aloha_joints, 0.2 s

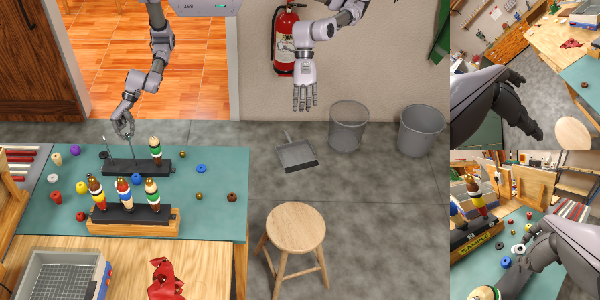R joints -21 -1 117 -24 -60 83, 391 -317 210, 44 26 -86, 39 -92 -8, 9, tips 15 30 124, 22 63 125, 5 45 63, -12 43 56, -28 40 51. L joints 4 74 125 -122 71 -144, 418 341 433, 0 0 -100, -100 0 0, 96, tips 15 12 123, 26 -105 124, 5 -106 125, -16 -106 122, -40 -102 103. Torso joints 801. Base. Camera 1636 211 1482, -67 -8 -73, -6 100 -5
[0.062, 1.295, 2.185, -2.130, 1.246, -2.517, 1.00, 0.015, 0.012, 0.123, 0.026, -0.105, 0.124, 0.005, -0.106, 0.125, -0.016, -0.106, 0.122, -0.040, -0.102, 0.103, -0.362, -0.016, 2.042, -0.415, -1.046, 1.452, 0.10, 0.015, 0.030, 0.124, 0.022, 0.063, 0.125, 0.005, 0.045, 0.063, -0.012, 0.043, 0.056, -0.028, 0.040, 0.051, 0.801, 0.000, 0.000, 0.000]

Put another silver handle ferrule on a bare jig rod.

[0.062, 1.295, 2.185, -2.130, 1.246, -2.517, 1.00, 0.015, 0.012, 0.123, 0.026, -0.105, 0.124, 0.005, -0.106, 0.125, -0.016, -0.106, 0.122, -0.040, -0.102, 0.103, -0.366, -0.012, 1.943, -0.440, -0.952, 1.506, 0.00, 0.018, 0.042, 0.121, 0.021, 0.050, 0.121, 0.005, 0.045, 0.063, -0.012, 0.042, 0.056, -0.027, 0.040, 0.051, 0.801, 0.000, 0.000, 0.000]
